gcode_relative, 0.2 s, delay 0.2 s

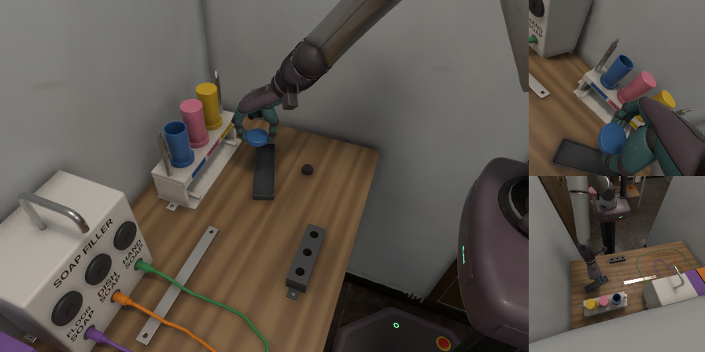R 585 -161 166, 0 0 -100, 98 19 0, 46, tips 15 14 124, 24 75 125, 7 75 125, -10 43 56, -22 42 51. Base. Camera 309 440 735, 27 -63 -73, -92 -39 0

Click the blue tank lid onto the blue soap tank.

G91 G1 X37.7 Y19.0 Z21.5 A0.0 B0.0 C0.0 S30.7
